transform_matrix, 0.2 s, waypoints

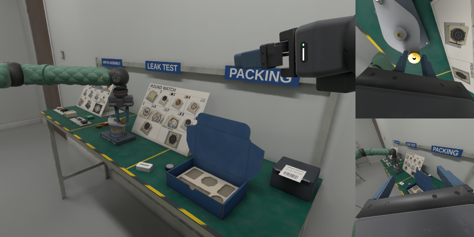R 581 -453 436, 58 81 -11, 81 -56 15, 110. L 761 288 118, 1 1 -100, 74 -67 0, 35. Base. Camera 255 -556 438, 69 65 -31, 69 -73 1
right matrix: -0.061 0.812 0.580 0.581 0.172 -0.564 0.808 -0.453 0.983 0.149 -0.105 0.436; gripper: 0.110
left matrix: 0.671 0.742 0.007 0.761 0.742 -0.671 0.006 0.288 0.009 0.001 -1.000 0.118; gripper: 0.035
base: 0.000 0.000 0.000

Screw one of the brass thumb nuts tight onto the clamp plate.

right matrix: -0.062 0.812 0.580 0.581 0.172 -0.564 0.808 -0.453 0.983 0.150 -0.105 0.436
left matrix: 0.236 0.972 0.003 0.761 0.972 -0.236 0.010 0.288 0.010 0.000 -1.000 0.117
base: 0.000 -0.001 0.000
